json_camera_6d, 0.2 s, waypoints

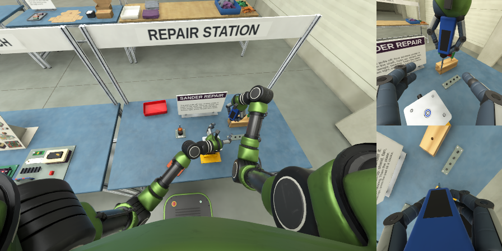R 272 -60 806, 1 52 85, 69 62 -38, 35, tips 0 -26 144, 12 26 146, -12 26 146. L 186 29 745, 50 -50 71, 85 45 -28, 90, tips 0 54 145, 12 -53 147, -12 -53 147. Base. Head -4 58. Camera 944, 0 -53 -85
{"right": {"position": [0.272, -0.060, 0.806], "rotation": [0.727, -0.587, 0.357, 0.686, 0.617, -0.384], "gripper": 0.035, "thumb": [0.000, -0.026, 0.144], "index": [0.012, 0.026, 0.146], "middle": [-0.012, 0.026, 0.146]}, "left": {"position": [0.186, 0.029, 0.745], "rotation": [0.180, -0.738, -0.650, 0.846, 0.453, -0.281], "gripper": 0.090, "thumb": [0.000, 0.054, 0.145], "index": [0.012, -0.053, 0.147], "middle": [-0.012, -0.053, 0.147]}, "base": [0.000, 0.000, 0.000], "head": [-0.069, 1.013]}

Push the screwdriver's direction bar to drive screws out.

{"right": {"position": [0.235, -0.031, 0.778], "rotation": [0.569, -0.698, 0.435, 0.823, 0.480, -0.305], "gripper": 0.020, "thumb": [0.000, 0.014, 0.121], "index": [0.012, -0.008, 0.132], "middle": [-0.012, -0.007, 0.132]}, "left": {"position": [0.202, 0.012, 0.770], "rotation": [0.181, -0.739, -0.650, 0.846, 0.453, -0.280], "gripper": 0.090, "thumb": [0.000, 0.054, 0.145], "index": [0.012, -0.053, 0.147], "middle": [-0.012, -0.053, 0.147]}, "base": [0.000, 0.000, 0.000], "head": [-0.070, 1.013]}
